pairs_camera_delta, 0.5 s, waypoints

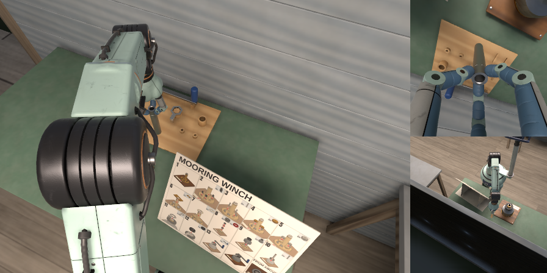R -166 -87 742, -3 48 87, -87 -44 22, 18, tips 0 -16 146, 16 9 146, -15 8 146. Base. Camera 867, 4 -51 -86

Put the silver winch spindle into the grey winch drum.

position x=-89 y=+37 z=-75 rotation rx=-0.8 ry=-6.3 rz=-10.3 grip=-15 thumb thumb_x=+0 thumb_y=+11 thumb_z=-6 index index_x=-15 index_y=-9 index_z=-8 middle middle_x=+16 middle_y=-7 middle_z=-9 | base forward=+0 left=+0 turn_left=+0.0
